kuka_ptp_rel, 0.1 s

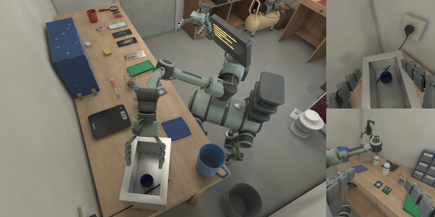R joints 52 49 -5 133 -65 65 1, 379 -59 285, 18 97 -18, 98 -19 -4, 116. L joints 108 10 60 84 71 71 2, 301 762 283, -19 70 -69, 96 26 0, 100. Torso joints 236. Camera 160 951 943, 20 -54 -82, -94 -35 0

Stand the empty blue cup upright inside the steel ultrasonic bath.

L: PTP_REL {A1 -0.75, A2 -1.74, A3 -0.33, A4 1.85, A5 -0.12, A6 -0.02, A7 -0.16}
